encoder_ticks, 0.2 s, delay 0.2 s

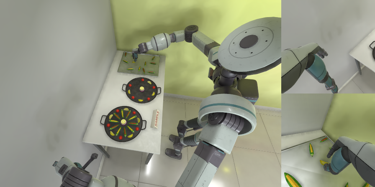R joints 92 58 -94 90 42 -66 98, 802 -454 914, 10 7 -99, 66 -75 1, 13, tips 21 35 153, 23 82 155, 9 54 93. L joints 35 65 11 95 65 -84 0, 639 659 1150, 0 0 -100, -100 0 0, 119, tips 21 13 152, 30 -130 154, 6 -130 154. Torso joints 522. Base. Camera 333 611 1925, 19 -54 -82, -93 -37 3
3095,2708,979,3067,2526,1294,3162,13,21,35,153,23,82,155,9,54,93,2450,2786,2174,3132,2790,1093,2049,119,21,13,152,30,-130,154,6,-130,154,522,0,0,2048

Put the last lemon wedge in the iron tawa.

3084,2692,960,3046,2509,1311,3188,13,21,34,153,23,82,155,9,54,93,2450,2786,2174,3132,2791,1093,2049,119,21,13,152,30,-130,154,6,-130,154,522,0,0,2048
